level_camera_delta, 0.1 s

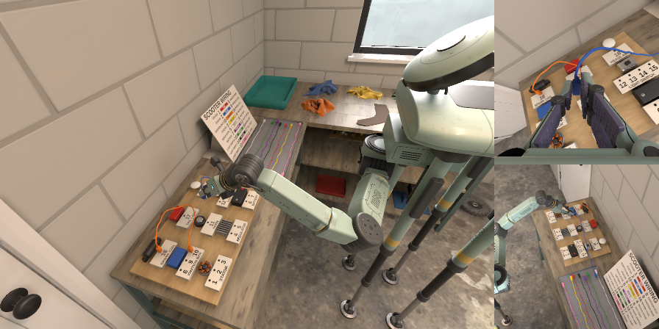R -171 581 553, -62 69 37, 69 27 67, 12. Base. Camera 812, -3 64 76, 100 5 0

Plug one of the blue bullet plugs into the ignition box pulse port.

R492508445514488507495 B500500500
